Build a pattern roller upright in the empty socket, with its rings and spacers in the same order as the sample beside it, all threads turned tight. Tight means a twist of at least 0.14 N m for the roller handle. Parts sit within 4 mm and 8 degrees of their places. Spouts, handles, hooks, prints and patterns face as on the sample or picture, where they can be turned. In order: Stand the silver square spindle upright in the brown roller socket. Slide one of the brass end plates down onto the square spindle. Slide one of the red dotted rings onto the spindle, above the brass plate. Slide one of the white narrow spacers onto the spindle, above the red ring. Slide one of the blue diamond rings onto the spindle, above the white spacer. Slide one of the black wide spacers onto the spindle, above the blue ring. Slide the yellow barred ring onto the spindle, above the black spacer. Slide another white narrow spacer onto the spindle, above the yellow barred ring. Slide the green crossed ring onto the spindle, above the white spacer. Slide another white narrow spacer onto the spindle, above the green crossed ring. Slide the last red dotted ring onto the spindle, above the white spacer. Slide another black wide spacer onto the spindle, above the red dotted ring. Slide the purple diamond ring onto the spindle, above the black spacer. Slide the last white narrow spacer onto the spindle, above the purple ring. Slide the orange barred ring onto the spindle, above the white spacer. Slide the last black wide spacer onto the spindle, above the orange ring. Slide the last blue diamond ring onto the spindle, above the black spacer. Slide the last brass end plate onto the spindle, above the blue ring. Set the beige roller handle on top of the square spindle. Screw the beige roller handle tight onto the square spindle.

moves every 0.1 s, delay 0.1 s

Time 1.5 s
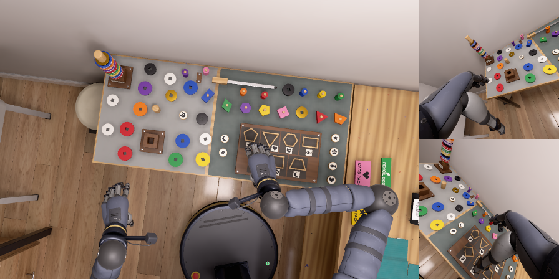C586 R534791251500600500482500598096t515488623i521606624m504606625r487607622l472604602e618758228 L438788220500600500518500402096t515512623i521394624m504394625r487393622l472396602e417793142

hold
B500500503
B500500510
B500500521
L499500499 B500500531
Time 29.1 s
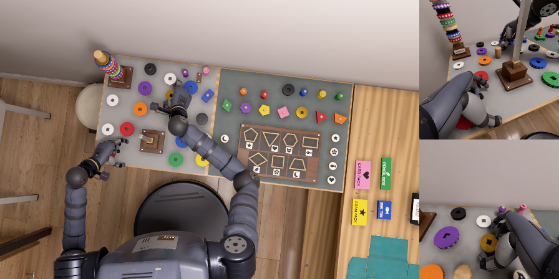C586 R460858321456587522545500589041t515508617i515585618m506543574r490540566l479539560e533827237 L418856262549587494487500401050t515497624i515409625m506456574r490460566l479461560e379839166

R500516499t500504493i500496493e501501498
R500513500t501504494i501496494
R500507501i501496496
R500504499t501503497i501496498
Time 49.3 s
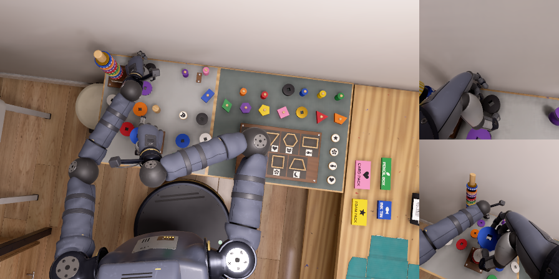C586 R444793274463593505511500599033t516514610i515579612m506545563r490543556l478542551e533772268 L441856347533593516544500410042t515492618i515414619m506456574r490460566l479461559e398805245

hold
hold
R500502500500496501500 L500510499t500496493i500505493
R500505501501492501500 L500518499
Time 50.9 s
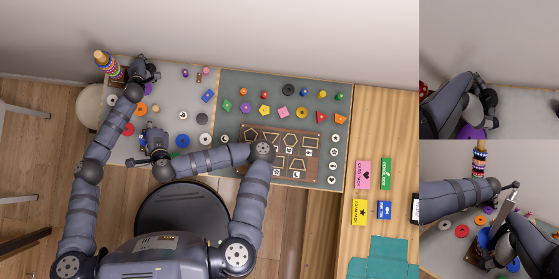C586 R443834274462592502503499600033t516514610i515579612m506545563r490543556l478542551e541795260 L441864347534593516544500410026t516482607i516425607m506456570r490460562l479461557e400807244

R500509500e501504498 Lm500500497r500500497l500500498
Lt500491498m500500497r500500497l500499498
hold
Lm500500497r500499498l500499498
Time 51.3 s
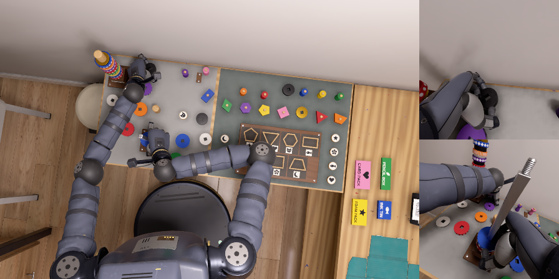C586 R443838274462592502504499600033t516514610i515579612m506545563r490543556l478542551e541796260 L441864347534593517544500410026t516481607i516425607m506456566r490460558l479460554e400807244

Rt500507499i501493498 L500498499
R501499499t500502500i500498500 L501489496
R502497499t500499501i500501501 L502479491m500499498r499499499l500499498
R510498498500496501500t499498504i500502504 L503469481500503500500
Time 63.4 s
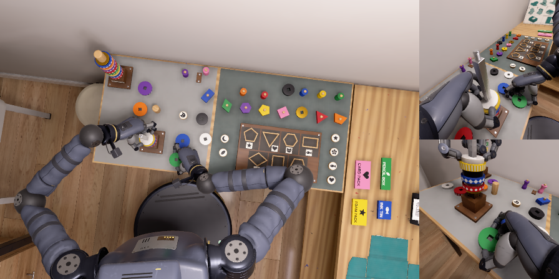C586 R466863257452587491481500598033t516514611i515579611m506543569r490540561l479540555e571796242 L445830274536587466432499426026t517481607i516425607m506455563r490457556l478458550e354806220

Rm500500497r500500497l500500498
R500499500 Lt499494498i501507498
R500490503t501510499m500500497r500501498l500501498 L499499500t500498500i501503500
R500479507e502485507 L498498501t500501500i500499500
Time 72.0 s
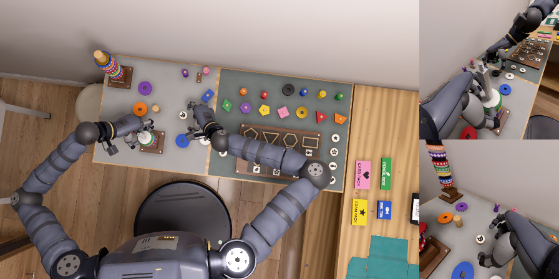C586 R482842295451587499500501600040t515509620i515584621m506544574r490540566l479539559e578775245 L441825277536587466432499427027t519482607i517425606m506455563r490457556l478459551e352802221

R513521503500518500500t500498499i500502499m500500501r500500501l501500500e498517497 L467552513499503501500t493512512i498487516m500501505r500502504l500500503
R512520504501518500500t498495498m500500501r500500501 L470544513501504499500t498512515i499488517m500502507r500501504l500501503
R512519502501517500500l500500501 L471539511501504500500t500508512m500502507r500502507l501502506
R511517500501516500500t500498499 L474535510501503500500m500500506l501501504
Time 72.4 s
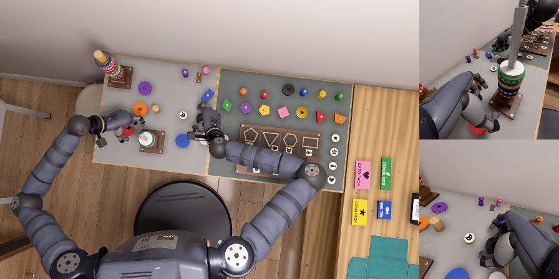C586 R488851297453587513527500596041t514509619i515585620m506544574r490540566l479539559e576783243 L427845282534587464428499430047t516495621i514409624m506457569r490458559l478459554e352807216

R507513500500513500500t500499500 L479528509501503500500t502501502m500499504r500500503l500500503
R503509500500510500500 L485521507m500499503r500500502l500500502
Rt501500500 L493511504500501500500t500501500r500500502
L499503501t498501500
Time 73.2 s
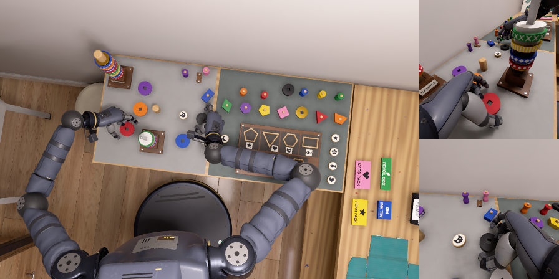C586 R491856298456587522544500590042t515508618i515586619m506544574r490540566l478539559e574788243 L419856286533587463426500433050t515497625i515409626m506456574r490459566l479460559e354810216

R500518500500498500500t500504492i500496492e496505501 L500514500501499500500t500496495i501505493
R500516500t501504493i501496493 L501514500t500496493i500504492
R500510500t501504495i501496495 L500511500500500500500t500497494i500504492
R501505500t501504496i501495497 L500508499t500494491i500504492
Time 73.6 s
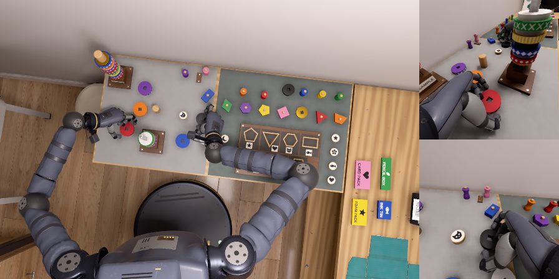C586 R491862298455587521542500591033t515514609i516579609m506544574r490540566l478539559e573790244 L419861286533587464426500432042t517493618i515416617m506456574r490459566l479460559e355811216

Rt501505498i501496500 L501506499t498493491i500504492
Rt501505499i501495500 Lt498493492i500504494
R500502499t500501500i500499500 Lt499498499i500501500
R500502499t500505499i500496498m500500499r500500499l501500499 Lt500497502i500504502m500500499r500500499
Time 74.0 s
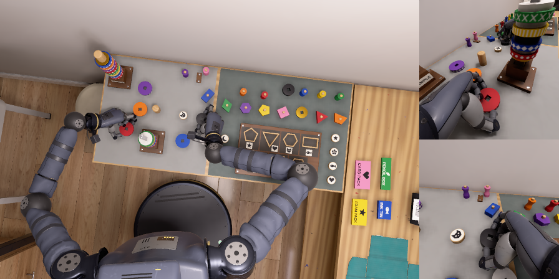C586 R491863298455587521542500591027t517517607i517575608m506544573r490540566l478539559e573790244 L419863286533587464426500433033t516486608i515420608m506456574r490459566l479460559e356812216

Rt500508498i501493497m500500497r500500497l501500497 Lt500494502i501509500m500500497r500500497l500500497
Rt500509498i501492497 Lt501490500i502511498
Rt500509498i501491498m500500497r500500497l501500497 Lm500500497r500500497
Rm500500497r500500497l501501497 L500499500t501490498m500500497r500500497l501500498
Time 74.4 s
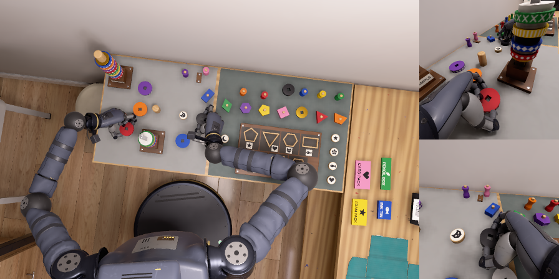C586 R491863298455587521542500591026t517518607i517575607m506544570r490540563l479539557e573790244 L419863286533587464426500433033t516486611i516421610m506456571r490459564l479460557e356812216

Rm500500497 L500491500m500500497r500500497l501499498
Rm500500497r500500497l500500498 L501480500500499500500m500500497r500500497l500499498
Rm500500497l500500498 L503468499500498500500m500500497r500500497l500500498e488487501
Rm500500497r500501497 L505459498500498500500m500500497l500500498
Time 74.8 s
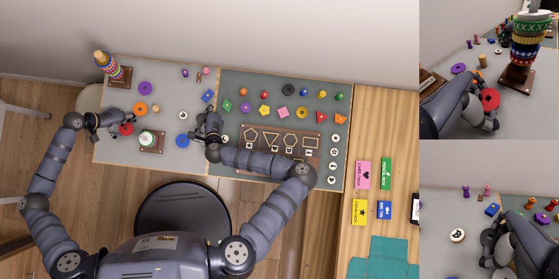C586 R491863298455587521542500591026t516519607i516575607m506544567r491540560l479539554e573790244 L419857285533587464427500432033t516486610i516421610m506456567r490460560l479459554e353809216

L507453497500498500500m500500497r500499497l500499498
Rm500501498l500501499 L508452496500498500500
Rm500501498r499501499 L509452496500498500500m500499498l500499499
L509452496500498500500i501509497r499499499l500499499
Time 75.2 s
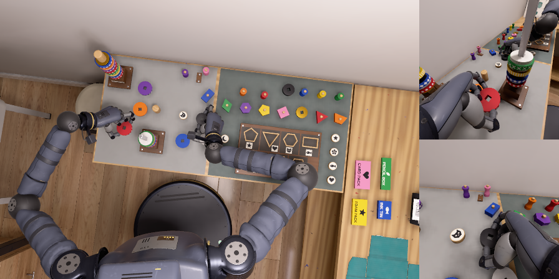C586 R491863298455587521542500591026t516519607i516575607m506545563r490541557l479540552e573790244 L423834284534587466429500429033t516486610i516421610m507456564r490459557l478459552e348802217

L510452495499498499500
Rr500501499l500501499 L511453495499498499500
L512454494500498500500e498482511
L513454493500498500500e499481512
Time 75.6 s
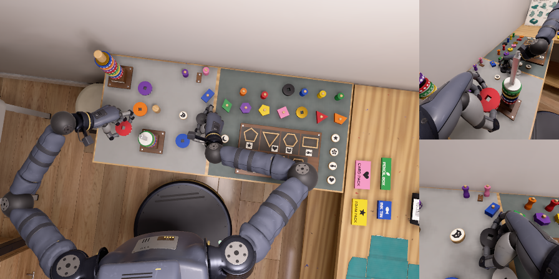C586 R491863298455587521542500591027t516519607i516575607m506545563r490542557l478541551e573790244 L427815282536587466432500427033t516486610i516421610m506455563r490458556l478458551e347795221

L515455492e502482514
L519457491
L523466489
L526477488
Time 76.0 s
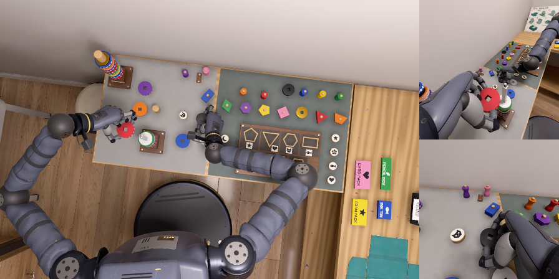C586 R491863298455587521542500591027t516519607i516575607m506545563r490542556l478542551e573790244 L436795277536587467433500426033t516486610i516421610m506455563r490458556l478458551e349788227

L523491489
L518502492
L510504495
hold
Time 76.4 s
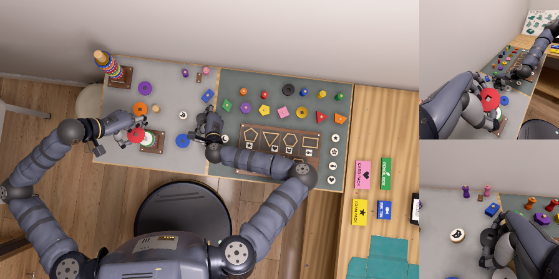C586 R491863298455587521542500591027t517519607i516575607m506545563r490542556l478542551e573790244 L444793274536587467432500426033t516486610i516421610m506455563r490458556l478458551e352788231

hold
Lt502490499r500499499
L500501501500499500500
L501502501500497501500
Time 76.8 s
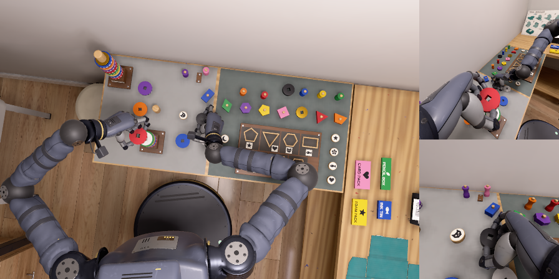C586 R491863298455587521542500591027t517519607i516575607m506545563r490542556l478542551e573790244 L444793274536587467433500426033t517486611i516421610m506455563r490457556l478458551e352788230

L502504500500496502500
L502509500500497501500
L501514500
L500518500
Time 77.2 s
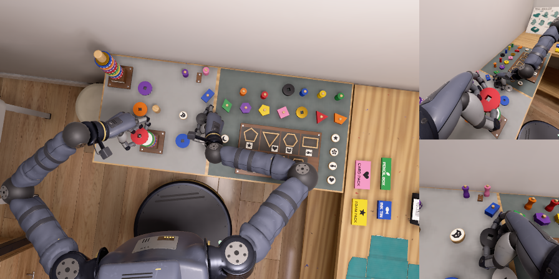C586 R491863298455587521542500591027t517519607i516575607m506545563r490542556l478542551e573790244 L445797274536588468436499423033t518486611i516421610m506455563r490457556l478458551e351789230

L499521500
L500529500
L500536501
L500537500
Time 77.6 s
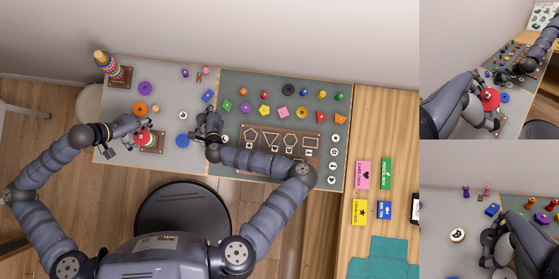C586 R491863298455587521542500591027t517519607i516575607m506545563r490542556l478542551e573790244 L445809274536588468436499423033t518486611i516421610m506455563r490457556l478458551e351795226

L500534500
L500525500
L500517500
L500508500
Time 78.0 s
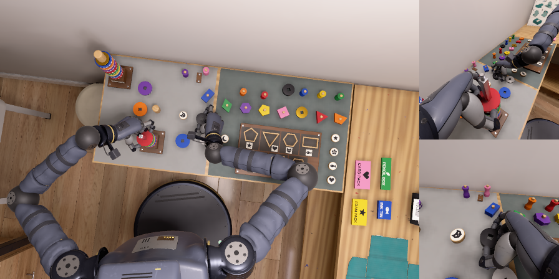C586 R491863298455587521542500591027t517519607i516575607m506545563r490542556l478542551e573790243 L445821274537588468436499423033t518486611i516421610m506455563r490457556l478458551e351800222

L500502500
hold
hold
R498491499500499500500 L500498501t500495499i500505499
R494478497500498500500 L498497502500499500500t500501500i500501500
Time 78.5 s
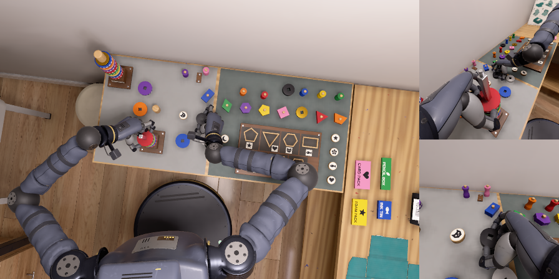C586 R491862297455587521541500591027t516519607i516575607m506545563r490542556l478542551e573790243 L445821274536588468436499423033t518486611i516421610m506455563r490457556l478458551e351800222

R487465496500497500500e501484506 L493498507500496500500t500502503i500499503
R480458493500495500500e498481510 L486501513500493500500t500501504i500497505
R476455491500495500500e495482512 L481508521500489500500t499503507i500498506
R474454490500495500500 L479515528500485500500t500504508i500493511m500501503r500501502l500501501
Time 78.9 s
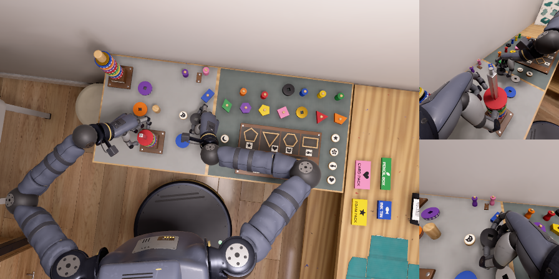C586 R483844294454587518536500593027t516519607i516575607m506545563r490542556l478542551e573783247 L439822280540588472444499417038t517489615i515418615m506455563r490457556l478458551e349800220

R474454490500494500500 L481520531500483500500t498507509i500494510m500500506r500503503l501502505
R474455490499494500500e488481515 L485523531501483500500t499505506i500496507m500500506r500502506l500501503
R474455490500494500500e486479516 L490525530501483500500t499503503i500497503m500500506r500501504l501502505
R474455490500494500500e483478516 L493525531500482500500t500501501i500498501m500501505l500501504
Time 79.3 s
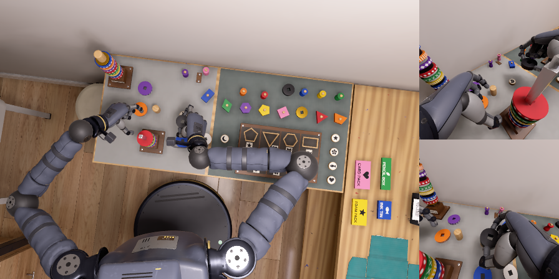C586 R471824289453587514528500596027t516519607i516575607m506545563r490542556l478542551e568775253 L433832294546588484467499405048t516496624i515411625m506456570r490460561l478460555e350803219

R474456489500494500500e482479515 L496525531500482500500t500501500m500501504r500500502
R473456488500494500500e480479515 L500525531501482500500r500500502
R472457486500494500500e476476516 L503524532501482500500t499501500r500500502l501500501
R470459485500494500500 L505524532501482500500r500500502l501500501e523516511
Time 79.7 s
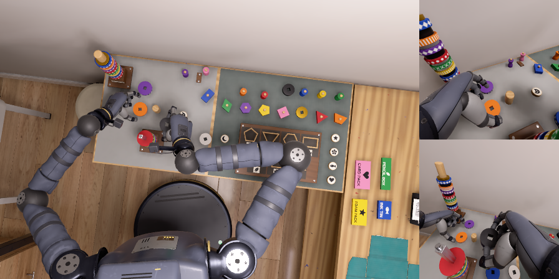C586 R460805284452587510519499598027t516519607i516575607m506545563r490542556l478542551e559765260 L432843308549587496494499400049t516497624i515410626m506457574r490460563l478461558e358809222

R467464483500494500500 L506522532501482500500r500500502
R466471482500495500500 L507520531501483500500r500500502
R471487484500496500500 L508520527501483500500
R478498488 L509516524501483500500
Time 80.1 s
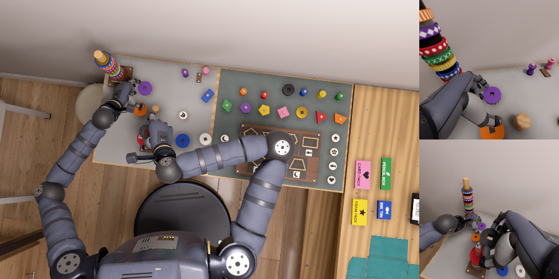C586 R446793276452587506511499599026t516519607i516575607m506545563r490542556l478542551e545757266 L434852322548587510520500402049t515497625i515410626m506457574r490460566l479461559e370814227

R489502494 L507512516500487500500
R497501498 L504506508500491500500
L502502503501495500500
hold
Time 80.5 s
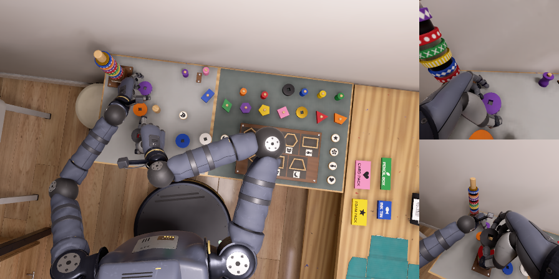C586 R443793274451587506511499599026t516519607i516575607m506545563r490542556l478542551e541758267 L436856327547587517534500406049t515497625i515410626m506457574r490460566l479460559e377817228

hold
hold
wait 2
L501500499
hold
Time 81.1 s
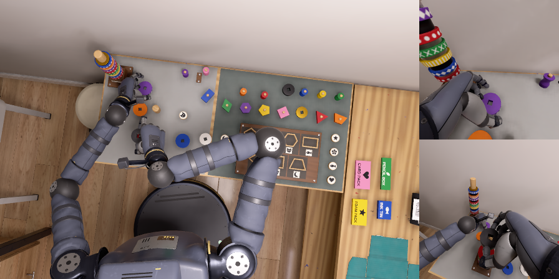C586 R443794274451587506511499599026t516519607i516575607m506545563r490542556l478542551e541758267 L436856327547587517534500406049t515497625i515410626m506457574r490460566l479460559e377818228

hold
hold
R500502501498501500500 L500508500t501497497i500504493
R500505502497503500500 L500515500500499501500t500496495
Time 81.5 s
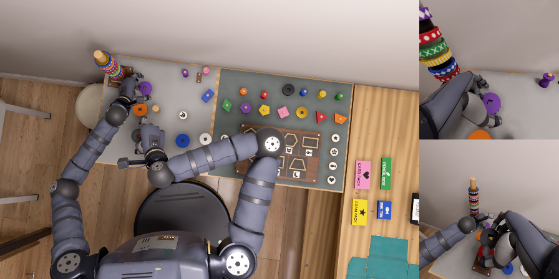C586 R443794274451587505512500599026t516519607i516575607m506545563r490542556l478542551e541758267 L436857327547587517534500406047t515496624i515412624m506457574r490460566l479460559e377818228

R500510501 L501515500t500495492i500504492
R500517500 L500511500500500500500i500504492
R500523500 L499508499t500494491i500505493
R500528500e501513500 L499506500t498493491i500505492
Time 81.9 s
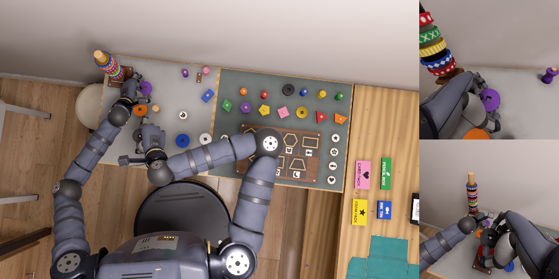C586 R443801274451587505514502599027t516519607i516575607m506545563r490542556l478542551e540763267 L436862327546587517534500406039t517491615i515418613m506457574r490460566l479460559e379819227

R500535501 Lt498493492i500505495e499499501
R500539501 Lt499498499i500500501l500500501
R500532501 Lt500497502i500504501m500500499r500500499l500501500
R501522500 Lt500494502i501509500m500500497r500500497l500500498
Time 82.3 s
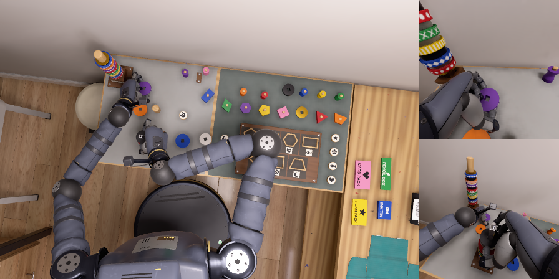C586 R443817274451587505513502599027t516519607i516575607m506545563r490542556l478542551e541771267 L436862327545587518535501406034t515487611i515420611m506457573r490460565l479461559e379819227

R500511500 Lt501490500i501511498
Lm500500497r500500497l501499497
Lt501490498i501509497m500500497r500500497
Lm500500497l501499498
Rt499506499i501493498 Lm500500497r500500497l500500498
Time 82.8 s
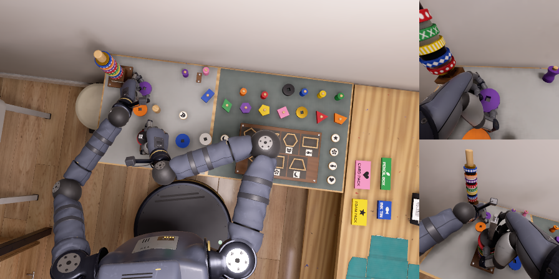C586 R443819274451587505514502599027t516519607i516575607m506545563r490542556l478542551e541772267 L436863327546587517535500406032t516486611i515421610m507457568r490460561l479460555e379819227

R500499501t500502500i501497500 L500497499500504500500i501509498m500500497l500500498
R502498501t500499500i500501500 L500491497500508500500m500500497r500499497l500500498
R510499500500498500500t500498500i499502500 L500480494500513499500
R520503499500495500500t500497502i499503501 L501471489500516500500m500499498r500499498l500499498
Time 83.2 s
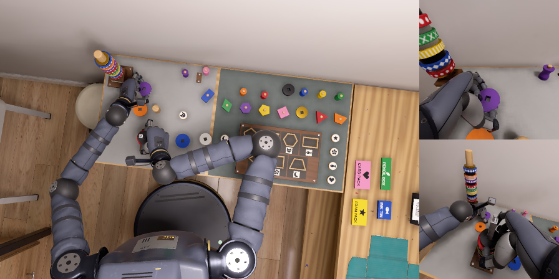C586 R445819275451587504511502599029t516517607i516577608m506545563r490542556l478542551e543772266 L436857325548587510521500402032t516486611i515421610m507457565r490459558l479460553e374816228

R532513501500492500500t499496503i499504503 L502463485500518500500
R540522504500490500500t499492510i499506510m500499505r500500503l500500503e552502475 L504460482500519500500
R541528505501490500500m500498507r500499504l500499503e552502471 L504459480500519500500t501490499m500499499r499499499l500499499
R539531506501489501500i500504507m500499508r500498507l501498506e547505467 L503458479500519500500
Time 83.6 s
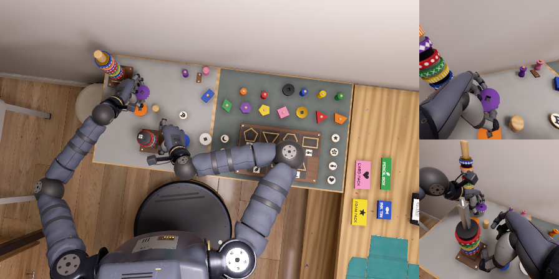C586 R460827276451587499499501600039t515510616i515583617m506544567r490542559l478541553e564773256 L438842317549587499496501400033t516486611i515421610m507455564r490459557l478459551e365808229

R538533505500489501500i500503503m500500506l500499503e542504466 L502457478500519500500
R539534504500490500500t500499501m500500504r500500504l500500503e535502468 L503457478499519499500m500500499r500498499
R540533503500490500500m500500503r500500502l500500502e530501469 L504457477499519499500
R540532501500490500500r500500502e525500471 L504457476500519500500
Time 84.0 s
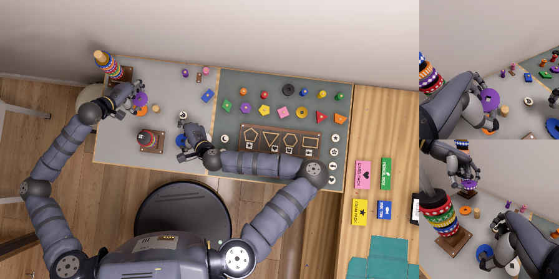C586 R477842278452587491482501598042t515508618i515586620m506543573r490541564l478540557e580775242 L439824307547587485468501405033t516486611i515421610m507455563r490457556l478458551e359799230

R539531499501491501500e520497475 L503458476500518500500
R536529497501492501500r500500501l500500501e516497479 L504459475500518500500
R527525497500494500500e509500487 L504461474499519500500
R516519498500496500500e504503493 L504463474499519500500
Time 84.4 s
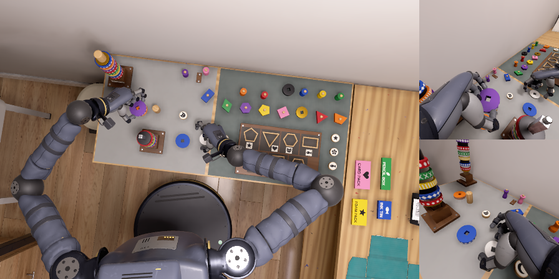C586 R493855277453587486471500596043t515508618i515586620m506543574r490540566l478540559e587774233 L441806295540587473443501418033t516486611i515421610m507455562r490457556l478458551e357792233

R507510499l501499501e501503497 L505466473500519500500
R502503500e500502499 L505470472500519500500
L506478470499518500500
L506486470499517500500
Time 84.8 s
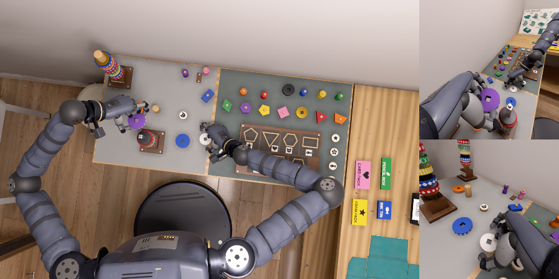C586 R495857277453587485469500595043t515508618i515586620m506543574r490540566l479539560e588775232 L443793282531588463423500437033t516486611i515421610m507455562r490457556l478458551e358787236

L505496474500514500500
L504503480500510500500
L502504489
hold
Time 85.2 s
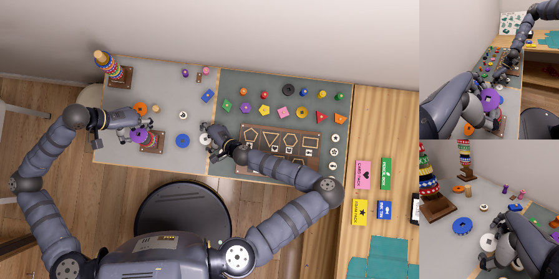C586 R495857277453587485469500595043t515508618i515586620m506543574r490540566l479539560e587775232 L444793273525588459414501449033t516486611i515421610m507455562r490457556l478458551e358788236

hold
hold
hold
R500508500t500502497i500496494 L500502499500501501500
R500516500t500505493i500495493 L500505499500501502500
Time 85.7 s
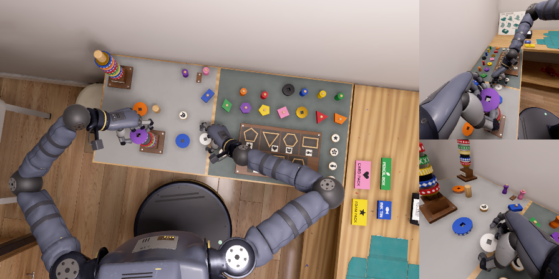C586 R494860277453587485469500595040t515509616i515583616m506543574r490540566l479539560e587776233 L444794273524588458413499450033t516486611i515421610m507455562r490457556l478458551e358788236

R500515500t500505492i500496492 L501510500500501502500
R500510500t501504493i501496493 L501515500
R500505500t501504495i501496495 L500520499
R500503500t500504497i501495498 L499523499
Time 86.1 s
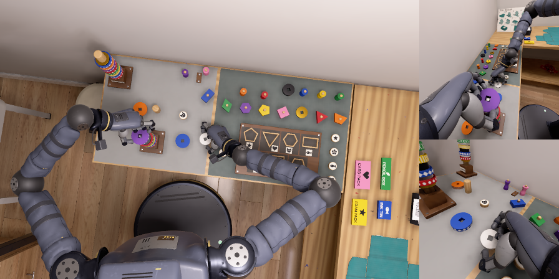C586 R495863277453587485469500595032t516514608i516578608m506543574r490540566l479539560e586779233 L445800273522588458413498451033t516486611i515421610m507455562r490457556l478458551e358791235

Rt500505498i501496499 L499529500
R500501500t500505499i500495500 L500533500
Rt500501500i500498500 L500528500
Rt500504499i501495498m500500498r500500498l500500498 L500518500t502490499
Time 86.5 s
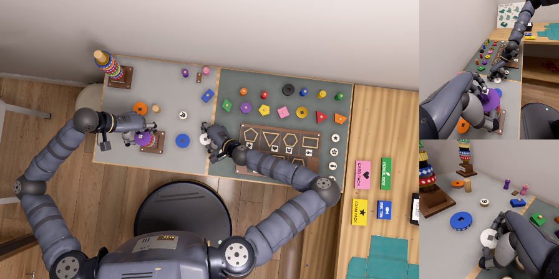C586 R494864277453587485469500595027t516517607i516575608m506543574r490540566l479539560e586780233 L444812273522588458413498451033t516486611i515421610m507455562r490457556l478458551e358797231

Rt500508498i501492497m500500497r500500497l500500497 L500509500
Rt500509498i501491497m500500497l501500497
Rt500509498m500500497r500500497l501501497
Ri501490497m500500497r500500497
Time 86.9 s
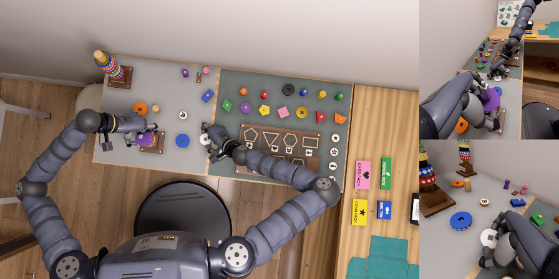C586 R494864277453587485469500595026t516519607i516575607m506544571r490540563l479539556e586780233 L444815273522588458413498450033t517486611i515421610m507455562r490457556l478458551e358798231

R499498500m500500497l500500498 Lt501493499i501507499
R496490502500501500500m500500497r500500497l500500498 L500499500t500498500i500502500
R492480504500503500500 L499498502t500501501i500499501
R484468507500505500500i501491498m500500497r500501497l500501498 L495501510500498500500t500502503i500498503
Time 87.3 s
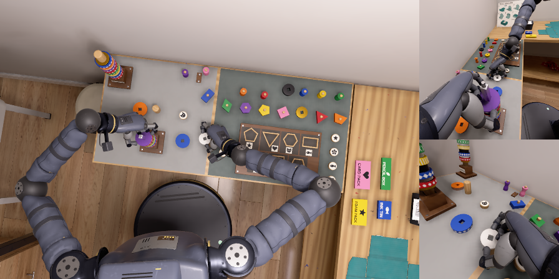C586 R493860278453587486471500596026t516519607i516575607m506544567r490540559l479540554e586778233 L444814274522588458413498450035t517487612i515420611m507455562r490457556l478458551e358798231

R477460509500506500500 L491507519500497500500t500503505i500498505
R473457509500506500500m500500497l500501498e490484518 L486518528500496499500t499504507i500499506
R472456508500506500500m500501498r499501499e489484519 L482528533500496499500t499506510i500494512m500501505r500502504l500502504
R471456506500506500500e486486520 L481534534500495499500t500505508m500501506r500501504l500501503
